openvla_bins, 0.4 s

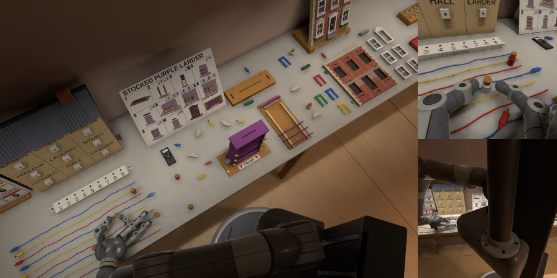R -370 324 1222, -10 -63 77, 99 -15 1, 27, tips 0 -27 176, 30 124 157, 0 24 178, -30 125 157. Base. Camera 1300, 0 -39 -92

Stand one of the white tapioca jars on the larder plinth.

127 122 136 128 128 128 46 128 128 128 128 128 128 128 128 128 128 128 128 128 128 128
